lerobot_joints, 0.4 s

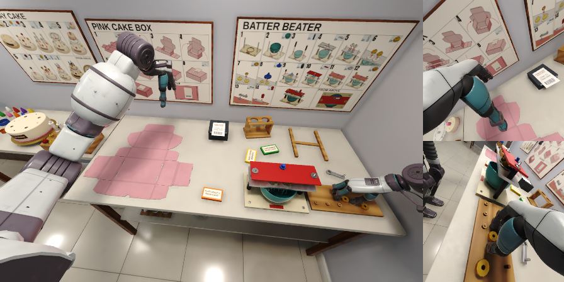R joints 10 64 -14 83 103 -69 -84, 492 -555 32, 1 0 -100, 29 96 0, 38, tips 22 29 153, 34 87 155, 9 87 155. L joints 53 39 -26 103 39 -92 28, 742 287 348, 0 0 -100, -100 0 0, 119, tips 21 13 152, 30 -130 154, 6 -130 154. Torso joints 569. Base. Camera 105 10 749, 68 8 -73, 12 -99 0
{"right_j1.pos": 9.7, "right_j2.pos": 64.1, "right_j3.pos": -14.0, "right_j4.pos": 83.2, "right_j5.pos": 102.7, "right_j6.pos": -69.4, "right_j7.pos": -84.3, "right_grip.pos": 32, "right_thumb_x.pos": 21.8, "right_thumb_y.pos": 28.8, "right_thumb_z.pos": 153.3, "right_index_x.pos": 33.5, "right_index_y.pos": 87.5, "right_index_z.pos": 154.8, "right_middle_x.pos": 8.6, "right_middle_y.pos": 87.1, "right_middle_z.pos": 154.6, "left_j1.pos": 52.8, "left_j2.pos": 38.7, "left_j3.pos": -26.4, "left_j4.pos": 102.6, "left_j5.pos": 38.6, "left_j6.pos": -92.3, "left_j7.pos": 28.4, "left_grip.pos": 100, "left_thumb_x.pos": 21.4, "left_thumb_y.pos": 13.5, "left_thumb_z.pos": 151.9, "left_index_x.pos": 29.9, "left_index_y.pos": -129.6, "left_index_z.pos": 153.6, "left_middle_x.pos": 5.8, "left_middle_y.pos": -130.1, "left_middle_z.pos": 154.5, "t1.pos": 568.7, "forward.pos": 0.0, "left.pos": 0.0, "turn_left.pos": 0.0}

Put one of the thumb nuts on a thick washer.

{"right_j1.pos": 9.6, "right_j2.pos": 64.2, "right_j3.pos": -13.9, "right_j4.pos": 83.2, "right_j5.pos": 102.8, "right_j6.pos": -69.4, "right_j7.pos": -84.5, "right_grip.pos": 23, "right_thumb_x.pos": 21.7, "right_thumb_y.pos": 33.8, "right_thumb_z.pos": 153.3, "right_index_x.pos": 33.5, "right_index_y.pos": 81.4, "right_index_z.pos": 154.8, "right_middle_x.pos": 8.7, "right_middle_y.pos": 82.1, "right_middle_z.pos": 154.6, "left_j1.pos": 52.9, "left_j2.pos": 38.7, "left_j3.pos": -26.3, "left_j4.pos": 102.7, "left_j5.pos": 38.6, "left_j6.pos": -92.4, "left_j7.pos": 28.4, "left_grip.pos": 100, "left_thumb_x.pos": 21.3, "left_thumb_y.pos": 13.5, "left_thumb_z.pos": 151.9, "left_index_x.pos": 30.0, "left_index_y.pos": -129.5, "left_index_z.pos": 153.6, "left_middle_x.pos": 5.8, "left_middle_y.pos": -130.1, "left_middle_z.pos": 154.5, "t1.pos": 568.5, "forward.pos": 0.0, "left.pos": 0.1, "turn_left.pos": 0.0}
